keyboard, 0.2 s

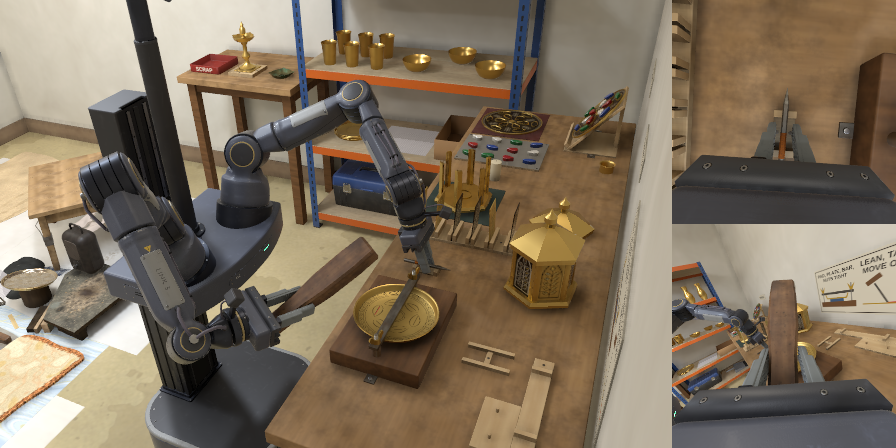R -110 749 894, 84 9 53, 51 22 -84, 39. L 177 952 1256, 26 96 -12, -43 0 -90, 22. Base. Camera 971, -3 54 84, 100 6 0

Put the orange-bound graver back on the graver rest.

R> d6 w5 x6 L> r9
